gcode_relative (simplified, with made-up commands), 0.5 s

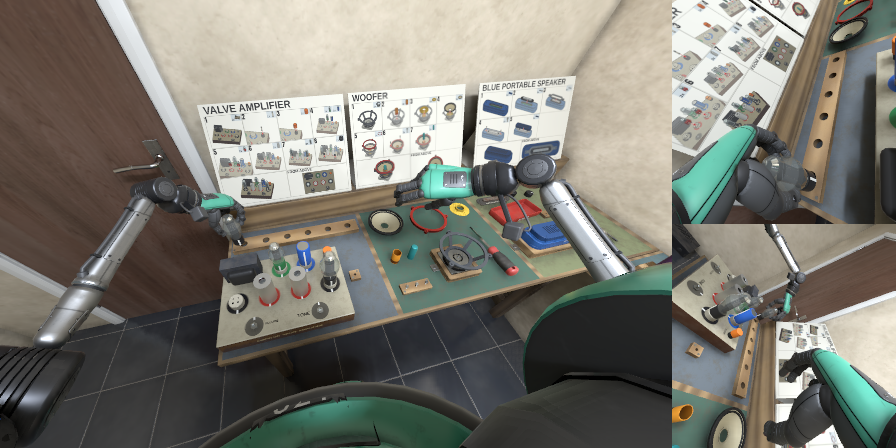R 433 -305 241, 52 7 -85, 28 93 24, 61, tips 15 8 124, 24 85 125, 6 85 125, -10 40 66, -21 39 60. L 590 164 114, 1 1 -100, -69 72 0, 40, tips 15 -19 124, 24 -73 125, 6 -74 125, -9 -40 60, -21 -40 54. Base. Head -14 46. Camera 90 -21 602, 66 -17 -74, -25 -97 1

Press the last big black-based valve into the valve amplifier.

T1 G91 G1 X0.0 Y0.0 Z0.0 A0.0 B0.0 C0.0 S61.1
T2 G91 G1 X-81.4 Y51.3 Z51.5 A-0.1 B0.2 C-6.8 S25.6
T2 M100 (thumb) -0.4 5.7 3.3
T2 M100 (index) 0.9 -4.2 1.3
T2 M100 (middle) 0.4 -4.4 2.0
T2 M100 (ring) -0.9 -1.2 -2.2
T2 M100 (little) -0.6 -1.7 -2.3
